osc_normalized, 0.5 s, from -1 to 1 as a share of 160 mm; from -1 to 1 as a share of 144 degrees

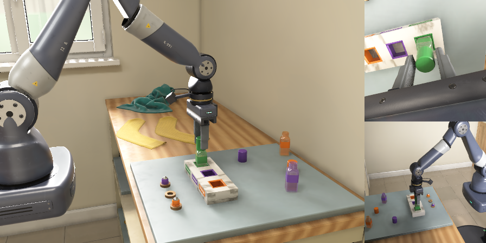R 539 42 123, 0 1 -100, -7 100 1, 37. Base. Camera 239 -863 497, 25 92 -31, 96 -27 -2

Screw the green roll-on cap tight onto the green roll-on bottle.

[-0.002, 0.000, -0.003, 0.000, 0.000, -0.172, 1.00, 0.000, 0.000, 0.000]
